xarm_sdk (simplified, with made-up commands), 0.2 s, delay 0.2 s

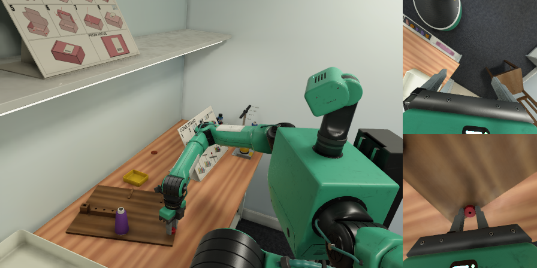R 472 -202 27, 0 1 -100, -60 -80 -1, 27. L 433 489 427, 0 0 -100, 0 100 0, 110. Base. Camera 491 679 881, -11 -89 -43, -99 8 8
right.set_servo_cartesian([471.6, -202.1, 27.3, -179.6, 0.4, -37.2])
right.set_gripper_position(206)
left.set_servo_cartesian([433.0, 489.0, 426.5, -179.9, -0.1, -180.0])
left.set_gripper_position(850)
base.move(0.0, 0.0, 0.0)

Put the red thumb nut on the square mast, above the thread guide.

right.set_servo_cartesian([456.8, -229.2, 80.7, -179.6, 0.3, -36.7])
right.set_gripper_position(0)
left.set_servo_cartesian([433.1, 489.1, 426.5, -180.0, -0.1, -180.0])
base.move(0.1, 0.1, 0.0)
